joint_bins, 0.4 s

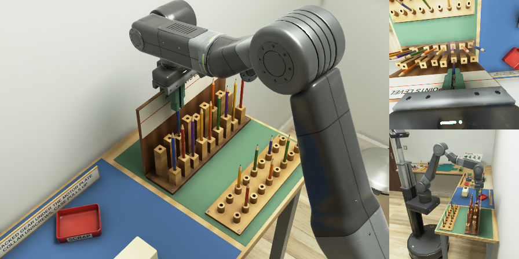R joints -5 40 63 0 78 -8, 642 -10 189, 0 0 -100, -23 97 1, 6. Torso joints 456. Base. Camera -34 456 890, 57 -44 -69, -61 -79 -1

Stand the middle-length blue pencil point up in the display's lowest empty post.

128 129 129 128 126 128 0 128 128 128 128
